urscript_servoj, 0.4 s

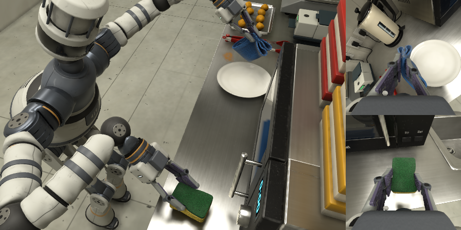R joints 128 59 95 129 -122 -89 77, 494 -242 53, 76 -13 -63, -16 -99 1, 52. L joints 141 62 95 92 -95 -74 -19, 564 330 169, 76 -10 -64, -53 -66 -53, 9. Torso joints 378. Camera 571 -555 711, -21 63 -75, 95 31 0
servoj([2.2423, 1.0253, 1.6588, 2.2502, -2.1224, -1.5607, 1.3407]) # right
rq_move(145) # right
servoj([2.4639, 1.0785, 1.6617, 1.6037, -1.6655, -1.2865, -0.3257]) # left
rq_move(235) # left
set_torso([0.378])

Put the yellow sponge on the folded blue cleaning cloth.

servoj([2.3303, 0.9292, 1.7334, 2.2283, -1.9797, -1.5848, 1.2903]) # right
rq_move(148) # right
servoj([2.3943, 1.0802, 1.6127, 1.8301, -1.9243, -1.2926, -0.1790]) # left
rq_move(255) # left
